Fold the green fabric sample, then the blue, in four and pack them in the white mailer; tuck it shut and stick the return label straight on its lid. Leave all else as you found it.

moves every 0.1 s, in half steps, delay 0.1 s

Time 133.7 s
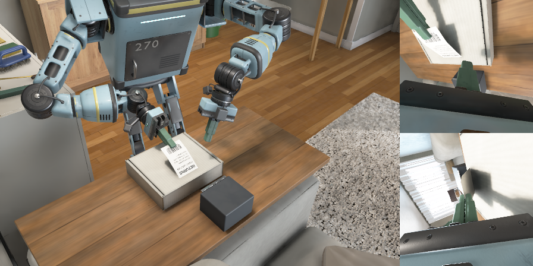C538 R483689469560535428477594527000e377660489 L511683471472591469592535519000e569617550

R496520504 L460528461e452524467
R497520505 L466534471e459526475
R497518505 L469534474e460524479
R497518505 L472532474e459524481
R497518503 L470536476e457526482
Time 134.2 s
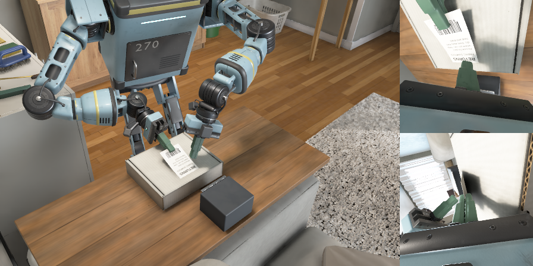C538 R482695471560536429477593527000e376663492 L499693460472591468592535519000e553625540

R499514501 L477526480
L489512491
hold
L500500500
hold
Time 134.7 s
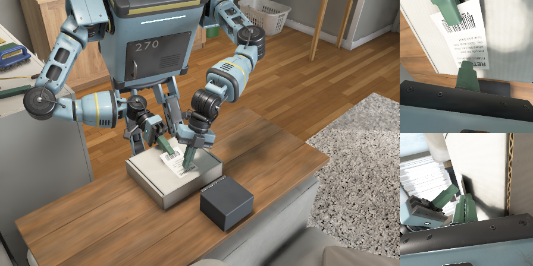C538 R482698471560536428477593527000e376663492 L495697457472591468592535519000e548628538

L500506500500502500500
L500514500
L500518500499500501500
L500512500
L500508500
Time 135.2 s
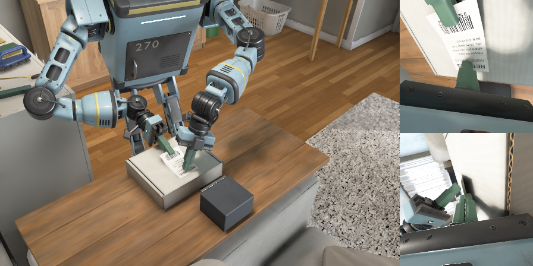C538 R482698471560536428477593527000e376663492 L495700457471590468592535518000e548630538

L500508500
hold
hold
hold
L500506500
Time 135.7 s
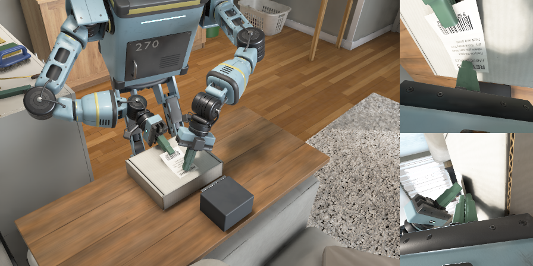C538 R482698471560536428477593527000e376663492 L495700457471590468592536518000e548630538

hold
hold
R500498500500500500512
hold
R500498500
R497498503
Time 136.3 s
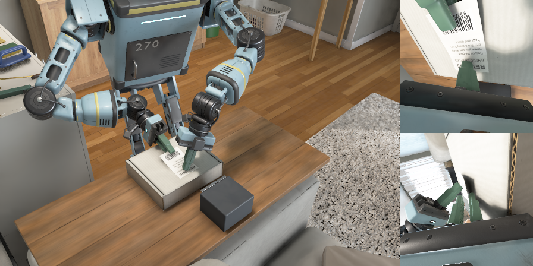C538 R482697471560535428477594527012e376663492 L495700457471590468592536518000e548630538

R488498513
R478498520
R472496511504500502500
R469492498507500505500
R461482474511500509500
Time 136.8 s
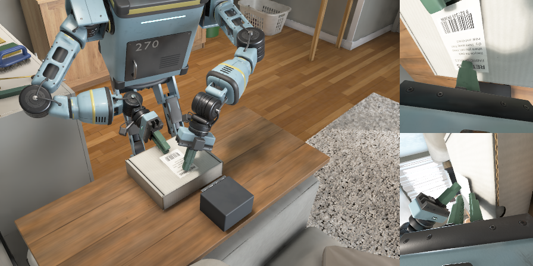C538 R477696474560538429476593529012e373662493 L495700457471590468592536518000e548630538

R450476453515500514500
R447472443516500515500
R447470440519500515540e454420490
R457468442523502511540 L499498501
R465468448526506509540 L497492505
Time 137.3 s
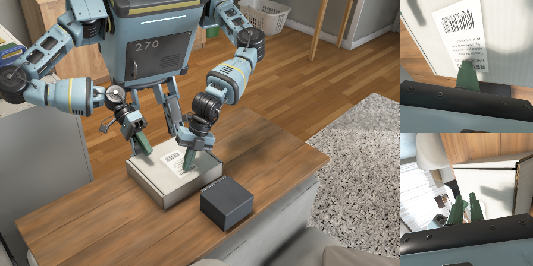C538 R463689461554555436466584542022e360646491 L495700457472590468592535518000e548630538

R469468453528508507531 L483492520
R470468454529508506500 L475496533
R470468454529508506500 L480506526
R469468456529508506500 L491514511
R467468454529508506500 L497512503
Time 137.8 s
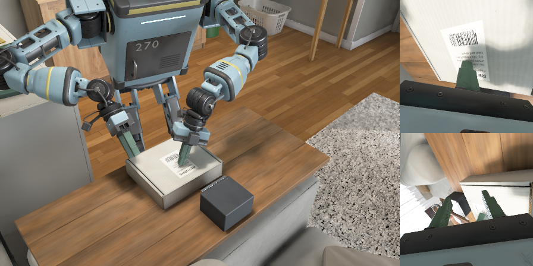C538 R455679449547573450465567565060e355632490 L491699462472590468592535518000e550628539

R470468454529508506500
R469468456531508508500 L497500503
R470466457529508506500 L494492505
R470464457529508506500 L483492520
R473466460528508505500 L474494531e506484500
